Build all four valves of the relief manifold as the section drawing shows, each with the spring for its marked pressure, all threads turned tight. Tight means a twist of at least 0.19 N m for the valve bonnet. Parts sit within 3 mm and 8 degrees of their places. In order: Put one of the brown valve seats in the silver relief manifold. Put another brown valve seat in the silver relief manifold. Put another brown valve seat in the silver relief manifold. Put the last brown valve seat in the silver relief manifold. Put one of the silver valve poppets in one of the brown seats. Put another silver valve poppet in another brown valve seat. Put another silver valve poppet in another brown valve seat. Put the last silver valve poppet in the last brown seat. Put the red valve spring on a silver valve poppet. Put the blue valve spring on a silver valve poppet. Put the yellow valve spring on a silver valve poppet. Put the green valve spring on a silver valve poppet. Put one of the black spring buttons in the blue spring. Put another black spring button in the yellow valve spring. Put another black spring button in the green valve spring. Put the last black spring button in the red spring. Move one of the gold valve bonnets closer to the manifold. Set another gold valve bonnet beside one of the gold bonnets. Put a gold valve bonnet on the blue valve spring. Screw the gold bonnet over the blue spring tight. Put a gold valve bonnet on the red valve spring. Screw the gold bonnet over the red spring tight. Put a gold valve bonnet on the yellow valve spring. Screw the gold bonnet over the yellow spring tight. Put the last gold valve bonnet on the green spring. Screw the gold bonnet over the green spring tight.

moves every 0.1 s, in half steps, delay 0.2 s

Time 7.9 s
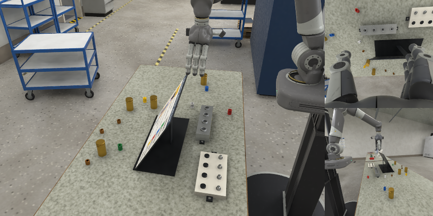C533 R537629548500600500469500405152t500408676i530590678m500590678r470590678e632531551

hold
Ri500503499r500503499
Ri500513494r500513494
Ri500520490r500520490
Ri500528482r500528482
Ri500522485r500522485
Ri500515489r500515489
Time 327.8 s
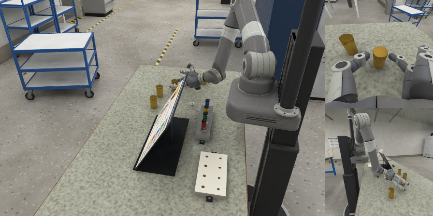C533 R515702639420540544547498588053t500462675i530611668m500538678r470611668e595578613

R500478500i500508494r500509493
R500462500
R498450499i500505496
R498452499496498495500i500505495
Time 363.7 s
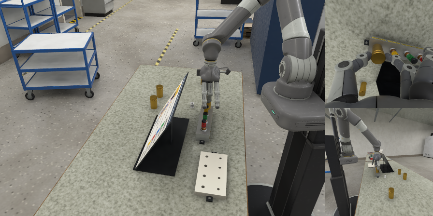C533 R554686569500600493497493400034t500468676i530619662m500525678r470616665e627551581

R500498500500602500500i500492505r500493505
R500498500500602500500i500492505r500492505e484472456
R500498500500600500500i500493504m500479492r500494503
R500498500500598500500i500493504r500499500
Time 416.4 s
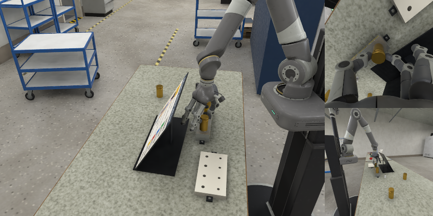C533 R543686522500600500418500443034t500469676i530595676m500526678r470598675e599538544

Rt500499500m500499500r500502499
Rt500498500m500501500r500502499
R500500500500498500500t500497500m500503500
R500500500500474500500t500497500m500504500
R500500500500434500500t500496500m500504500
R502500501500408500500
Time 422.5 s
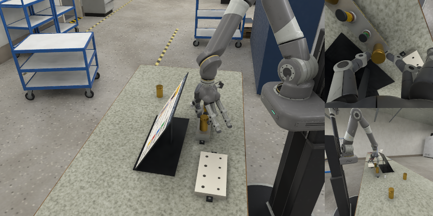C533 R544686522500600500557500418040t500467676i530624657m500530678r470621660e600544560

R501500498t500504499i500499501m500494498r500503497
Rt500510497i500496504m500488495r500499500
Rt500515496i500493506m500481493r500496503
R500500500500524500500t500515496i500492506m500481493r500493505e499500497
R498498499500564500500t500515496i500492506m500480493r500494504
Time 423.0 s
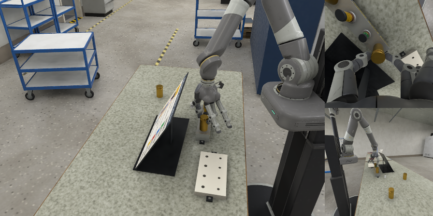C533 R544686522500600500557500418035t500468676i530624657m500526678r470620661e599544559

R498498499500592500500i500492506r500496503
R498500499500602500500i500492505
R498498499500602500500i500492505r500501499
R498498499500600500500i500492505
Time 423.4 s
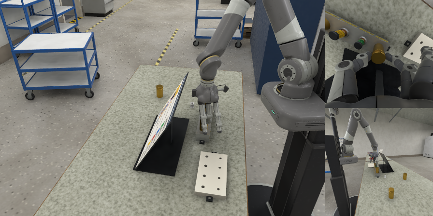C533 R543686522500600500508500400033t500469676i530613666m500526678r470607671e599542555

R498500499500600500500i500492505e498490471
R499498502500602500500t500514496i500492505
R499498502500578500500i500491504
R500498500500536500500i500492504
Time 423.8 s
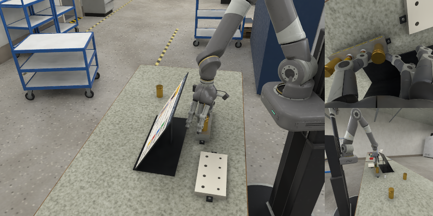C533 R543686522500600500435500424034t500469676i530604672m500526678r470603673e599539547

hold
hold
hold
hold
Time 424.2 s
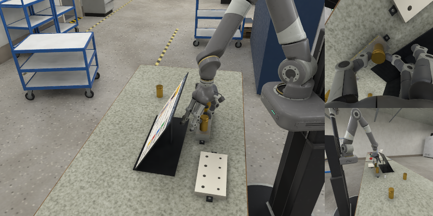C533 R543686522500600500417500443033t500469676i530595676m500526678r470603674e599538544

hold
R498498499
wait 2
Rt500507498m500490497r500503498
R500498500500498500500t500501500m500499500r500501500
Rt500498500m500501500
R500498500500492500500t500497500m500503500
R500498500500456500500t500496500m500503500
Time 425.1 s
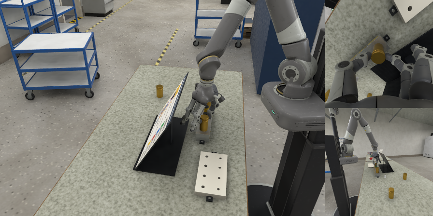C533 R543686522500600500418500443035t500468676i530595676m500526678r470602674e599538544

R500500500500418500500i500502499m500505500
R502500501500402500500t500497500i500504498r500501499e501512538
R502500501500400500500t500499500i500516491r500512492
R500500500500400500500i500520489r500513491
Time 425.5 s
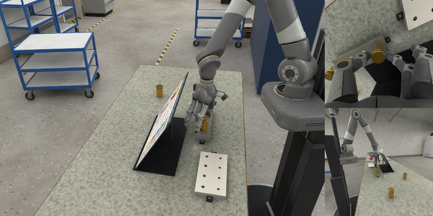C533 R543686522500600500441500419042t500465676i530595676m500530678r470603673e599539547

R501502498500400500500t500501500i500520488r500513491
R502500501500400500500i500515489r500507494
R502500501500408500500r500505496
R500500500500444500500i500505496r500505496e500512523
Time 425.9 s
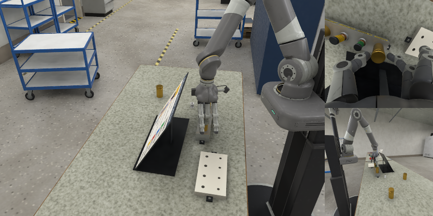C533 R543686522500600500516500401046t500464676i530615665m500533678r470614666e599542555

Ri500505496r500506495
hold
Ri500503497r500505496
Rr500505496
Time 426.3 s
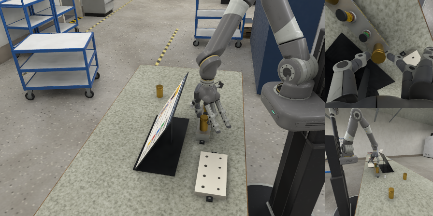C533 R543686522500600500557500418045t500464676i530622660m500533678r470619662e599544560

R500500500500500500500
Rt500505500m500494500
hold
Rt500506500r500502498
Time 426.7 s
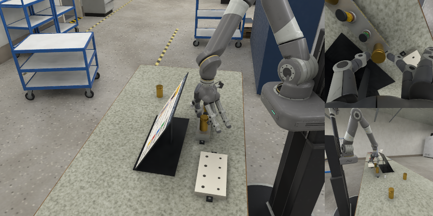C533 R543686522500600500556500417045t500464676i530622660m500533678r470623658e599544560

Rt500501500m500494500
Rt500502499m500498499
Rt500506498i500502499m500490497r500501499
Rt500512496i500498502m500483494r500497502
Rt500515496i500493505m500479493r500493506
R500500500500524500500i500492506r500492507
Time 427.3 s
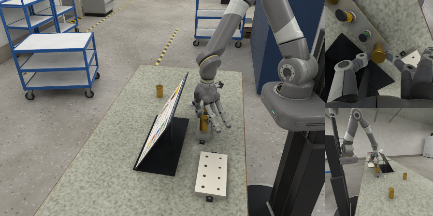C533 R543686522500600500556500417036t500468676i530622660m500527678r470622659e599544560

R500500500500564500500i500492506r500494505
R500500500500592500500t500514496i500492505r500495504
R500500500500600500500i500492505r500496503
R500500500500600500500i500492505e500486465
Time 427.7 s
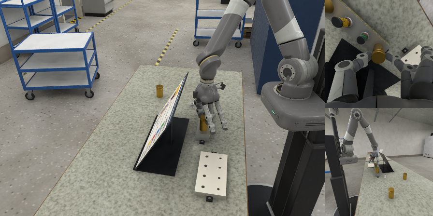C533 R543686522500600500536500407033t500470676i530614665m500526678r470613667e599543558

R500500500500600500500i500492505r500498501
R500500500500602500500i500492505
R500500500500602500500i500492504e498490468
R498500499500576500500r500497502
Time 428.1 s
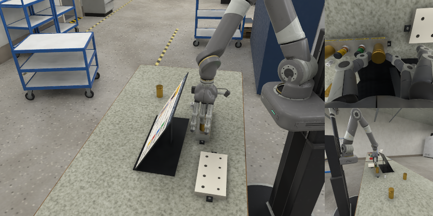C533 R543686522500600500460500408033t500469676i530605671m500526678r470609670e599540549

R498498499500534500500r500495503
Ri500497501m500480493
Rr500498501
Ri500498501r500498501
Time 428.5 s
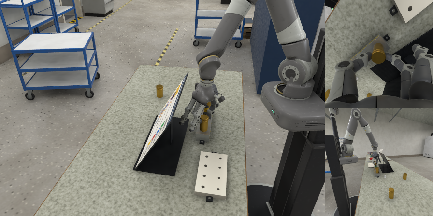C533 R543686523500600500418500443033t500469676i530597675m500526678r470606671e599538544

Rt500507498i500500501m500490497r500499500
Rt500499500i500501500m500499500r500501500
Rt500498500i500501499m500501500
R501500498500498500500t500498500m500503500
R501500498500474500500t500497500m500504500
R501500498500434500500t500497500m500504500r500501499
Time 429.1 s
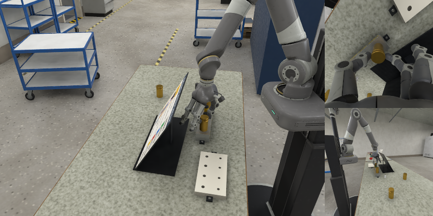C533 R543686522500600500418500443037t500467676i530596676m500527678r470605672e599538544

R502500501500408500500t500497500r500499500
R502500501500402500500i500505498m500503500r500503498e501514538
R502500501500402500500t500500499i500517491r500515490
R500500500500400500500t500501500i500520488m500502500r500515490
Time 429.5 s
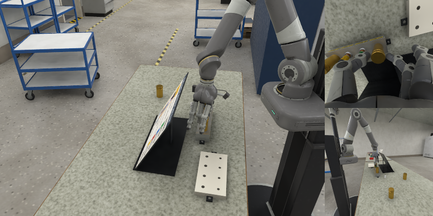C533 R543686522500600500458500409044t500464676i530596675m500531678r470601675e599539548

R500500500500400500500i500518488r500519485
R500500500500402500500i500513490r500512490
R502500501502424501500i500509493r500510492e501514531
R500500500502464501500i500506495
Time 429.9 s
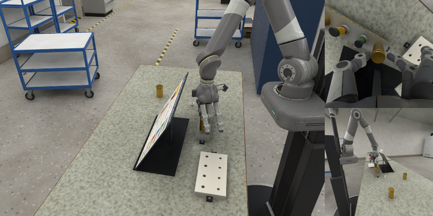C533 R543686522500600500533500406046t500464676i530617663m500533678r470615665e599543556

R500500500r500507494
hold
Ri500501499
hold
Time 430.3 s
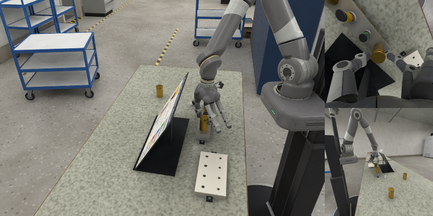C533 R543686522500600500556501417046t500465676i530624658m500533678r470622659e599544560

Rr500501499
R500502500
hold
hold
hold
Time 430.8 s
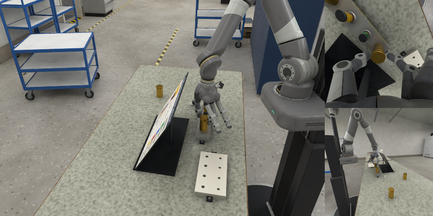C533 R543686522500600501556501417046t500465676i530625657m500533678r470624658e599544560

Rt500505500m500495500
hold
Rt500505500m500495500
Rt500501500m500495500
Rm500495500
Rt500501500m500498500
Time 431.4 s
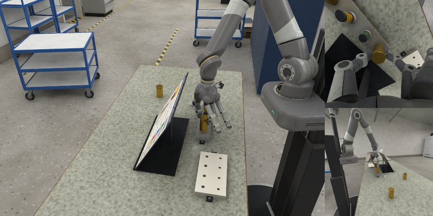C533 R543686522500600501556501417039t500468676i530625657m500530678r470623658e599544560

Rt500507498i500497503m500492497r500499500
Rt500512496i500493506m500484494r500496504
Rt500515495i500493506m500480492r500492506
Rt500514496i500492506r500492506
R500498500500524500500t500514496i500492506m500480493r500492506
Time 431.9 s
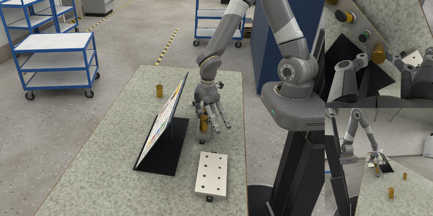C533 R543686522500600501556501417034t500469675i530621660m500526678r470619662e599545560

R500498500500564500500i500492506r500492505
R501498498500592500500i500492505r500492505
R498498499500600500500i500492505r500493505
R498498499500600500500i500492505r500492505
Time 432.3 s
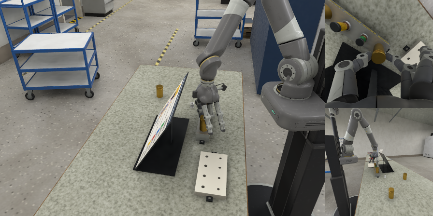C533 R543686522500600501526501403033t500470675i530612667m500526678r470609669e599543558

R498498499499600502500i500492505r500494503
R500498500499600502500i500492504r500500499
R500498500500600500500r500500499e500492472
R498498499500576500500i500496502r500496502
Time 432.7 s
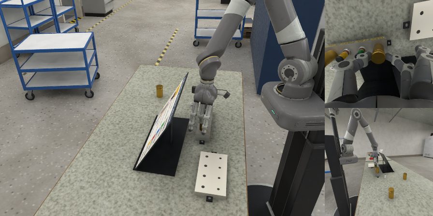C533 R543686522500600500451500413033t500470675i530602673m500526678r470601674e599540549

R498498499500536500500i500496502r500493503
hold
Rr500496502
hold
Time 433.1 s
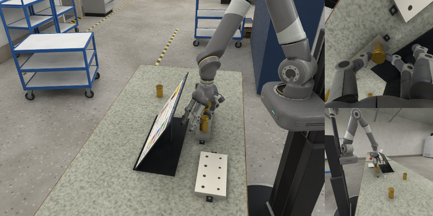C533 R543686522500600500417500444033t500470675i530596676m500526678r470597675e598538545

Rt500507498m500490497
Rt500499500i500501500m500499500r500501499
R500498500500496500500t500498500m500501500r500501499
Rt500498500m500503500
R500500500500474500500t500497500m500504500
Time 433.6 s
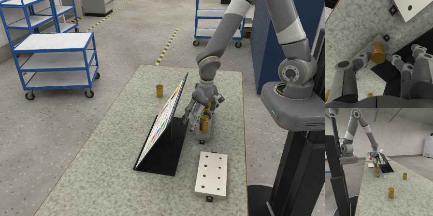C533 R543686522500600500417500444035t500469676i530595676m500526678r470595676e598538545

R501500498500434500500t500497500
R503500499500410500500t500497500
R502500501500402500500t500499500i500505497m500503500r500505498
R500500500500402500500i500514492r500517491e502516540
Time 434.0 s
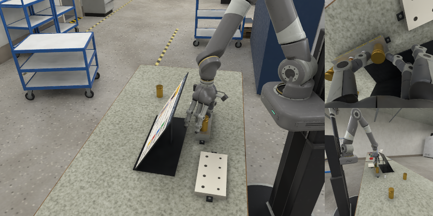C533 R543686522500600500441500419042t500465676i530596676m500530678r470596675e599539546

R500500500500402500500i500520487r500520488
R502500501500402500500i500520486r500518488
R502500501500402500500i500515489r500514490
R502500501501424498500i500510492r500509493
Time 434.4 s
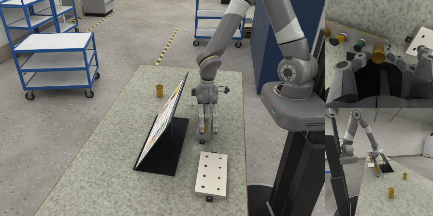C533 R543686522500600500514500401046t500464676i530611668m500533678r470612667e599542555

R501500498500464500500r500506495
Ri500503497
hold
R500500500r500501499
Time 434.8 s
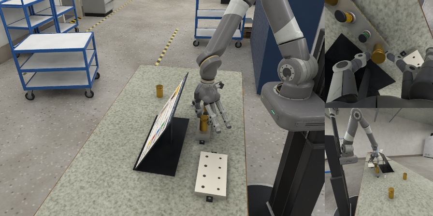C533 R544686522500600500555500417046t500464676i530623658m500533678r470623659e599544560

Rt500505500m500495500
hold
R500500500m500495500
Rt500499500m500495500
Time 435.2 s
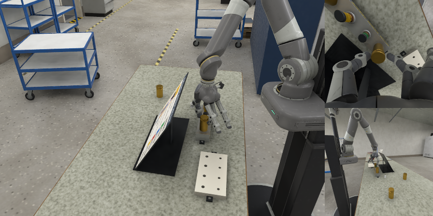C533 R544686522500600500555500417042t500466676i530624657m500531678r470624657e599544560

Rt500499500m500495500
Rt500501500m500499500
Rt500506499i500498502m500493498r500498502
Rt500512497i500495504m500485495r500493506
Rt500515496i500493506m500480493
Ri500492506m500480493r500492506
